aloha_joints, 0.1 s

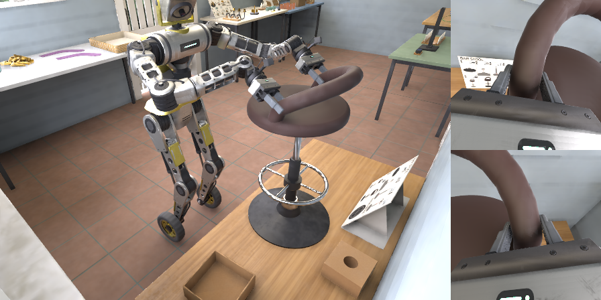R joints 76 27 -72 94 19 -80 -125, 646 -125 673, 87 -13 -47, -2 -97 24, 52. L joints 60 39 -46 94 41 -58 -151, 657 191 674, 84 -23 -48, -25 -97 2, 52. Torso joints 442. Base. Camera 1031 -908 1094, -52 64 -56, 79 62 -3
[1.056, 0.688, -0.811, 1.638, 0.708, -1.007, -2.634, 0.47, 1.326, 0.472, -1.253, 1.635, 0.336, -1.402, -2.181, 0.47, 0.442, 0.000, 0.000, 0.000]

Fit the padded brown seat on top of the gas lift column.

[1.058, 0.708, -0.807, 1.618, 0.722, -0.983, -2.662, 0.38, 1.331, 0.435, -1.256, 1.609, 0.321, -1.397, -2.174, 0.38, 0.442, 0.000, 0.000, 0.000]
